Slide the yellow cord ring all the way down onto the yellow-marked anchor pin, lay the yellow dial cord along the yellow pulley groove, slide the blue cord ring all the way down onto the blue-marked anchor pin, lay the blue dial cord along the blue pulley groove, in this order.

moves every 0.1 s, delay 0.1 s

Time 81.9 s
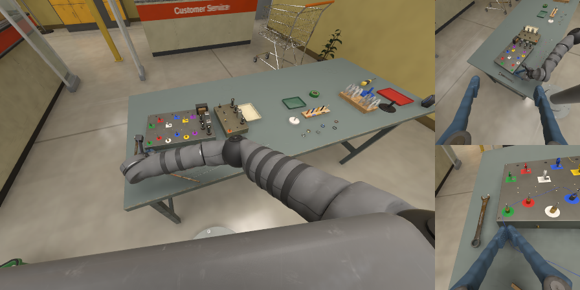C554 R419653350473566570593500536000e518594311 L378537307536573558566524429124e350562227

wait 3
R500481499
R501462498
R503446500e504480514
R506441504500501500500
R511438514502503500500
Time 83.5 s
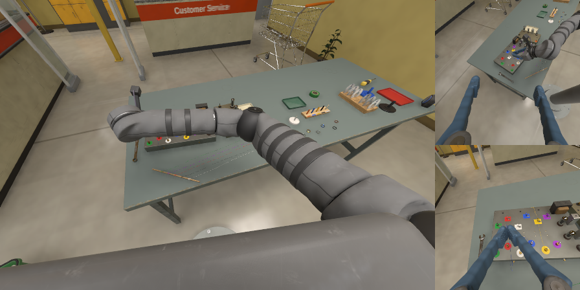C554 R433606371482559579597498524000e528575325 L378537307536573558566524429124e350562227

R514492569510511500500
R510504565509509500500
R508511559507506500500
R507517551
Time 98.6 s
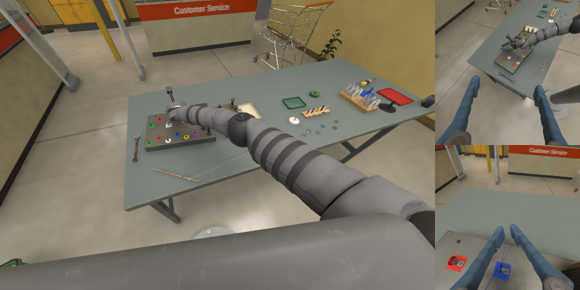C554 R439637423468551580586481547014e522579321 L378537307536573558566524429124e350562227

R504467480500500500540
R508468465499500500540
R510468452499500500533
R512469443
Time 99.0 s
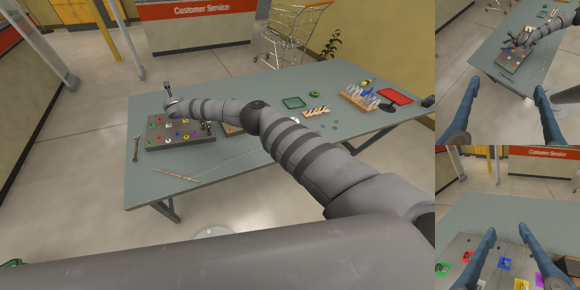C554 R441627414468551580586481547061e535573327 L378537307536573558566524429124e350562227

R513469439500500500500
R513469438
R512471441
R509479457
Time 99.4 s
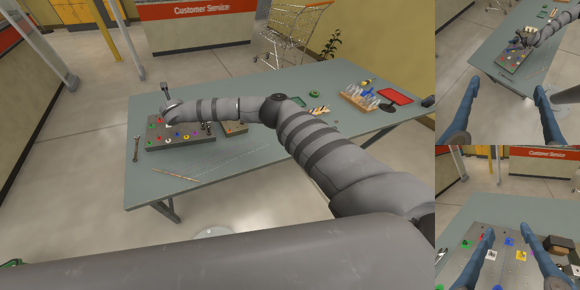C554 R445617395468551580586481547061e547571331 L378537307536573558566524429124e350562227

R505488475
hold
hold
hold
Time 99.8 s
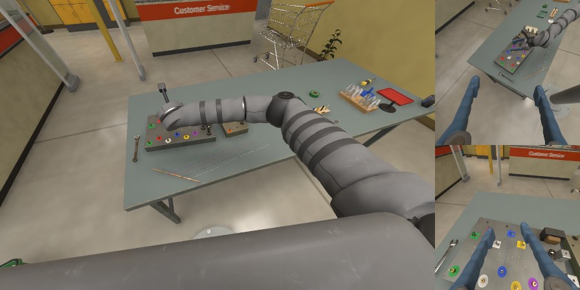C554 R446614388468551580586481547061e550571331 L378537307536573558566524429124e350562227

hold
hold
hold
hold
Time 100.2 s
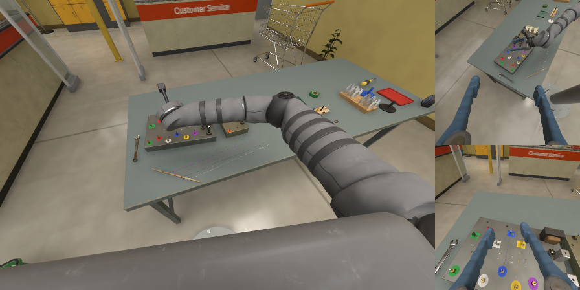C554 R446614388468551580586481547061e549571331 L378537307536573558566524429124e350562227

hold
hold
hold
hold
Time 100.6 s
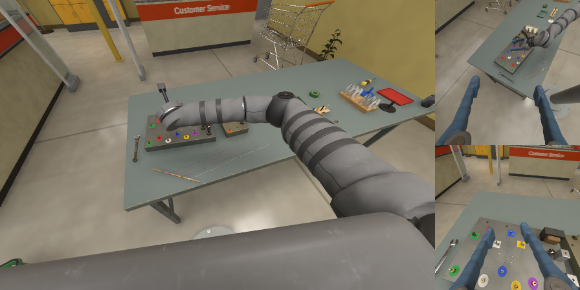C554 R446614388468551580586481547061e549571331 L378537307536573558566524429124e350562227

done
